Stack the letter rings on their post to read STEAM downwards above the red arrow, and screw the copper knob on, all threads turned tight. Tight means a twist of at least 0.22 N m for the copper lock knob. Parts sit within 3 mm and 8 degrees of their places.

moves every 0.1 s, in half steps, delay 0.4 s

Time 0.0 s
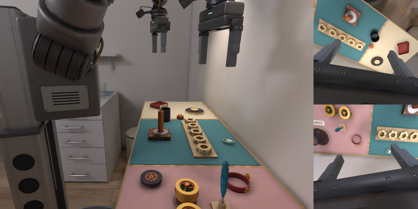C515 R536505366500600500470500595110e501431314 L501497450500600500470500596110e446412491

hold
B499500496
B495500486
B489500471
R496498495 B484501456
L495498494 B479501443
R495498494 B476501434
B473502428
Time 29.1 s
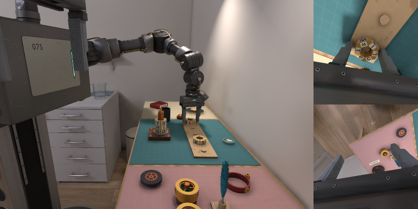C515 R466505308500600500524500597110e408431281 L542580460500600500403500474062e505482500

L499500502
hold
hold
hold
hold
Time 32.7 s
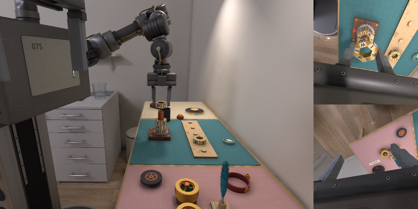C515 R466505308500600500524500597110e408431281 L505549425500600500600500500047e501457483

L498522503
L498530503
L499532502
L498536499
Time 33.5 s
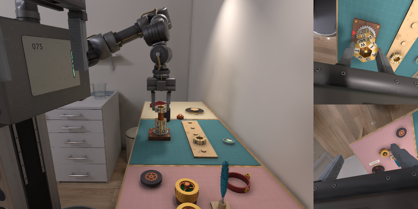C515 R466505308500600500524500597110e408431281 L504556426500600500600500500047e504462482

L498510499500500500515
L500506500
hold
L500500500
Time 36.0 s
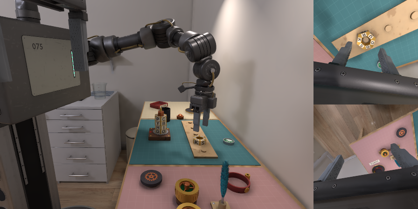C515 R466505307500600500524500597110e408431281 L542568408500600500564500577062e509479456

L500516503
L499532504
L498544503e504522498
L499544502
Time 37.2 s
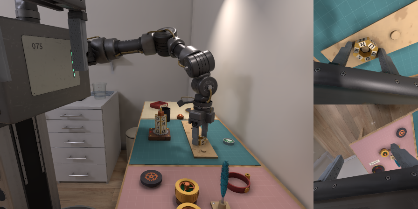C515 R466505308500600500524500597110e408431281 L542580409500600500565500576062e510486456

hold
hold
hold
L500486500
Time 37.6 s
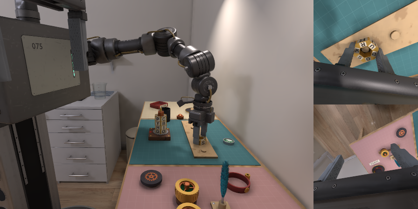C515 R466505308500600500524500597110e408431281 L542580409500600500565500576047e510486456

L499470502
L499448502500506500500
L496432502500518500500
L490420503500544500500
L483418507500568500500e482426511
L475424511500582500500e478424516
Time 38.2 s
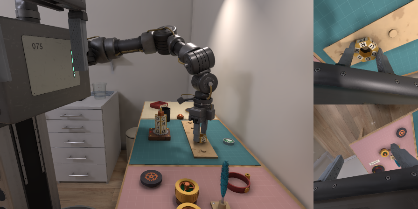C515 R466505307500600500524500597110e408431281 L542575409500600500566500575047e510482457

L465428517502590501500e476426522
L454438523500594503500e476432532
L444450529499594502500e477438542
L435466532500592500500
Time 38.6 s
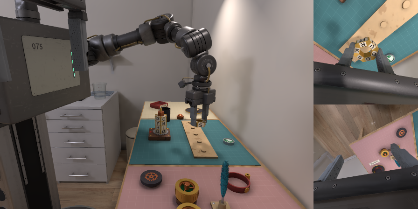C515 R466505307500600500524500597110e408431281 L539559410501600500591499542047e506468460

L431476534500592500500
L428488534502592501500
L427496536502592501500e481470540
L425502535499580502500e482474539
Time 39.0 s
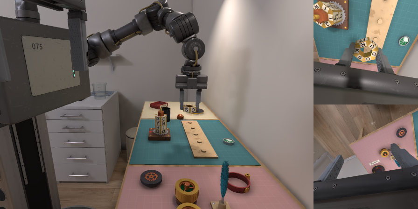C515 R466505308500600500524500597110e408431281 L527548415500600500597499476047e501455468

L431504534499562502500
L448512524500536500500
L469518515502516501500
L488514506
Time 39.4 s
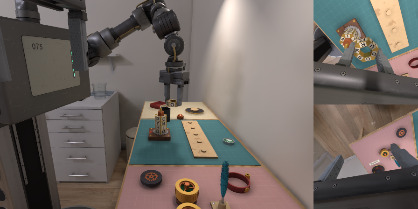C515 R466505307500600500524500597110e408431281 L512547422500600500564500423047e497449477

hold
hold
hold
hold
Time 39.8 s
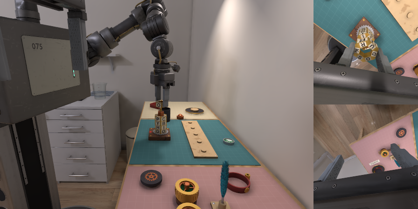C515 R466505308500600500524500597110e408431281 L505549426500600500550500413047e497449480

hold
L497512498
L495524496
L496530499
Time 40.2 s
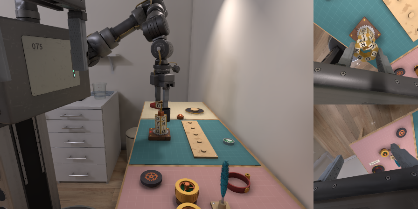C515 R466505308500600500524500597110e408431281 L505549426500600500550500413047e497449480

L500530500
L500528500
L500522500
L500516500
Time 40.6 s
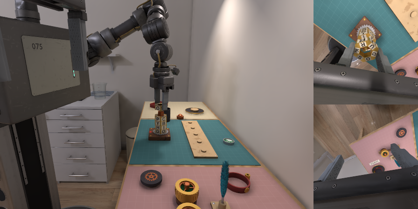C515 R466505307500600500524500597110e408431281 L504553426500600500550501413047e499451478

L500512500498500499515
hold
hold
hold
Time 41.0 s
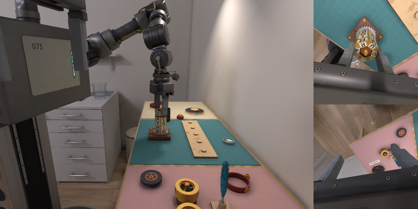C515 R466505308500600500524500597110e408431281 L504558426500600500550501413047e501455477

hold
hold
L498484499
L502468504
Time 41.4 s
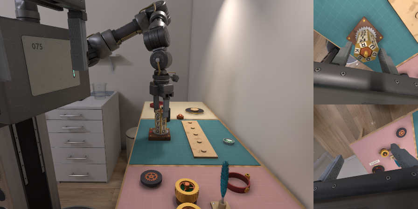C515 R466505308500600500524500597110e408431281 L504559426500600500550500413062e501455478

L513452527500498500500
L525446550500496500494
L540460578500490500500e480494585
L551482596500486500500e487518597
L556500607500482500500e492542600
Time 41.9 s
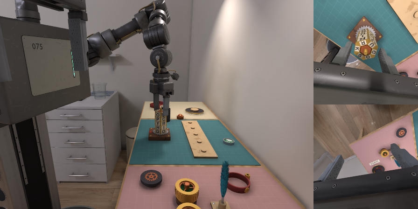C515 R466505307500600500524500597110e408431281 L505555426500600500550500413062e499452481

L557508608502482501500e489542591
L554516606502482501500e485536578
L552522602501482498500e484530563
L550536598501480498500
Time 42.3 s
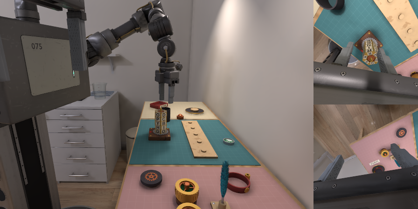C515 R466505308500600500524500597110e408431281 L513548443500600499556499417056e495454500

L549550592501482498500
L540570574500486500500e505564538
L530582554500488500500e510566527
L516572529e511552513
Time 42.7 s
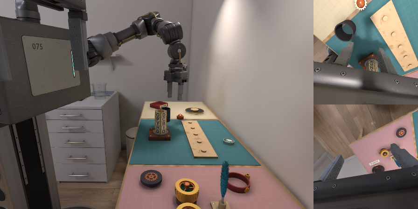C515 R466505308500600500524500597110e408431281 L524552465500600500567500426056e492462515

L506546509e508538506
L500522500501500498500
hold
hold
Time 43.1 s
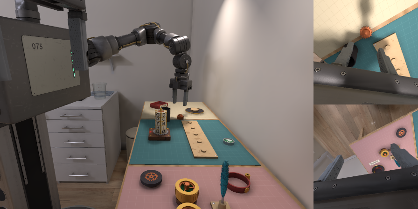C515 R466505308500600500524500597110e408431281 L531566479499600499574500433056e493474520

hold
L502510501
L505520504500502500500
L505536504
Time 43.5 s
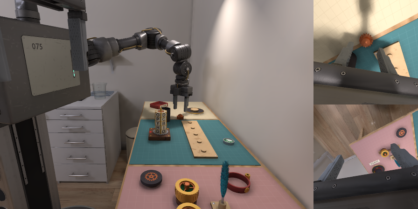C515 R466505308500600500524500597110e408431281 L531571480500600500574500433056e494477521

L505546504500502500500e508540503
L500542503e505542506
L500530503e503524502
L500518500
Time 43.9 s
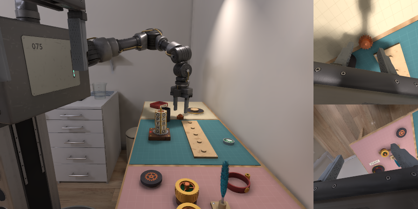C515 R466505308500600500524500597110e408431281 L532575480500600500574500432056e494479520

L498512499
L500506497
hold
hold
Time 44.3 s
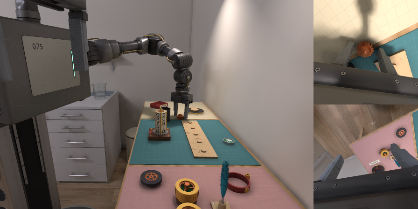C515 R466505308500600500524500597110e408431281 L532582481499600500573500432056e496485521

L500498500500500500468
hold
L500500500
hold
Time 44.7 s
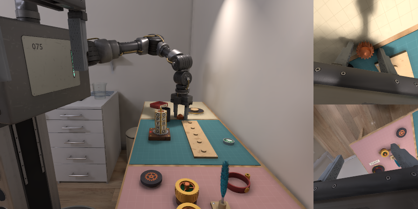C515 R466505308500600500524500597110e408431281 L532583480499600500573500432056e496485520

hold
hold
hold
hold
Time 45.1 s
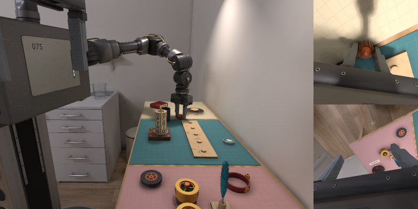C515 R466505308500600500524500597110e408431281 L532582480499600500573500432035e496485520

L499488502
L500470503
L500440497500494500500
L496416492500484500500
L490402480500462500500
L482398467500442500500e488436489
L473408448502428501500e494428474
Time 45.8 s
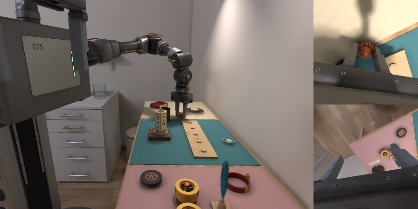C515 R466505308500600500524500597110e408431281 L532576480500600500574500433035e495482521

L465420433502424501500e498426459
L457440417502422501500e505442452
L451456408499420502500e510460448
L449474404499420502500e513462438
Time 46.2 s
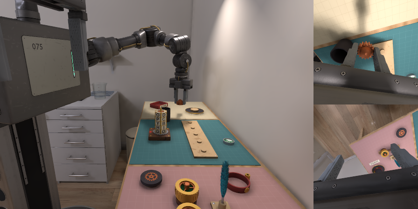C515 R466505308500600500524500597110e408431281 L529557474500600500593500464035e492470519

L447486402499420502500e515464429
L445494398500420500500e519474423
L445500398500422500500e524488423
L449504401499432502500e524496419
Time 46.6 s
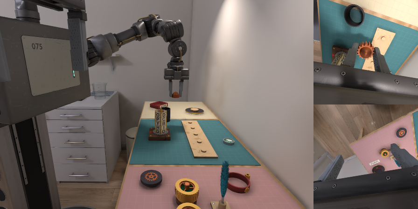C515 R466505308500600500524500597110e408431281 L520547456500600500598500520035e494460508

L456506411497446500500e518498424
L467512436497466500500
L480516466500484500500
L492514487
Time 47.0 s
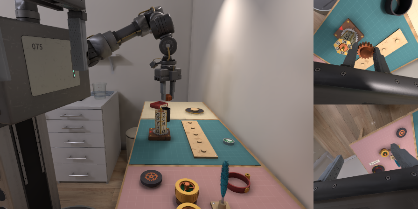C515 R466505307500600500524500597110e408431281 L509546435500600501574499567035e499456492

hold
hold
hold
L497502500
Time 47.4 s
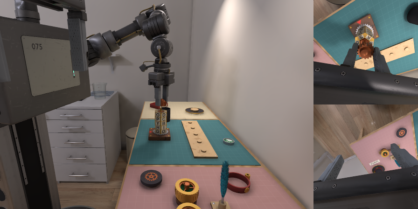C515 R466505307500600500524500597110e408431281 L504549426500600501563499578035e501457483

L496506502
L496510502
L499510502
L499512502
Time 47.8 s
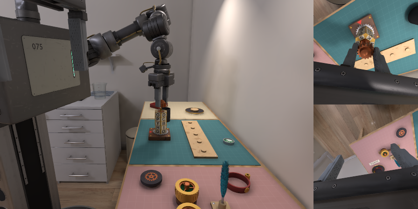C515 R466505308500600500524500597110e408431281 L504549426500600501563500578035e501457483

L500512500
L502510501
L502504501
hold
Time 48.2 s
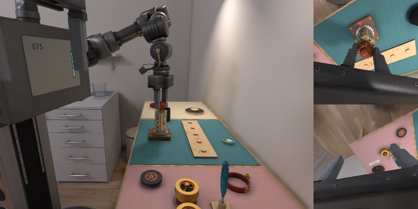C515 R466505308500600500524500597110e408431281 L504551426500600500563500578035e502459483

hold
L502506501
L503512500500508500500
L503510500500544500500
L503506500498586499500
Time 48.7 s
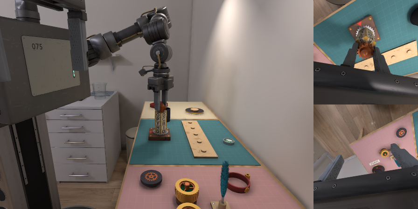C515 R466505307500600500524500597110e408431281 L504553426500600500563500578035e502460483

L503506500500610500500e498492496
L503506500500614500500
L503506500500614500500
L503506500500614500500e497492498
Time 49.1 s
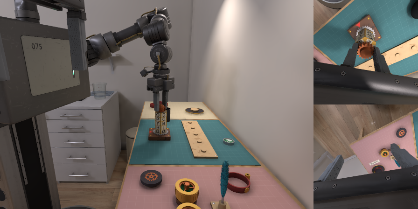C515 R466505308500600500524500597110e408431281 L504554426500600500583500555035e503461483

L500506500500616500500
L500506500500616500500
L500506500500616500500e498494496
L500506500500616500500
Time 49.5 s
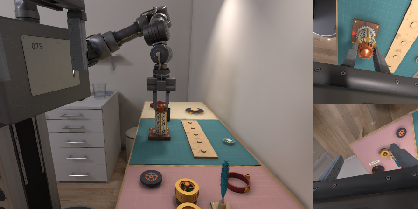C515 R466505308500600500524500597110e408431281 L504554426500600500598500479035e502459482

L499506502500614500500
L499506502499616502500e497494498
L499506502499616502500
L499504502500616500500
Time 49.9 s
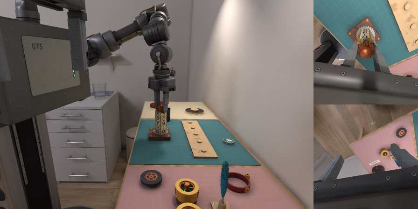C515 R466505307500600500524500597110e408431281 L505554426500600500551500414035e501457481

L498504503500616500500e498494496
L498504503500616500500
L498504503500616500500e496492495
L499504504500614500500
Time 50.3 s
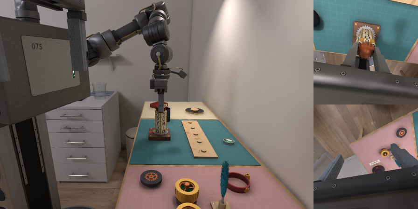C515 R466505307500600500524500597110e408431281 L505554425500600500473500404035e501455480

L499504504500616500500
L499504504502616501500e495492494
L501504506502616501500
L501504506500616500500
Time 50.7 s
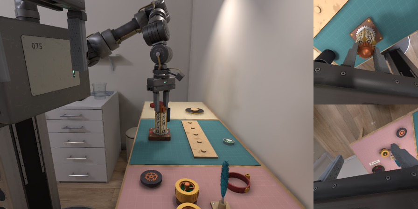C515 R466505307500600500524500597110e408431281 L504554425500600500411500454035e500453480

L501504506500616500500e496490495
L501504506500614500500
L502504504500616500500
L504504505500614500500e495492494
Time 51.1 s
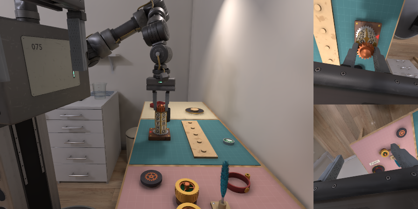C515 R466505307500600500524500597110e408431281 L504554425500600500406500534035e499452479

L504504505500614500500
L505504504501608498500
L503504502501570498500
L503504502500528500500
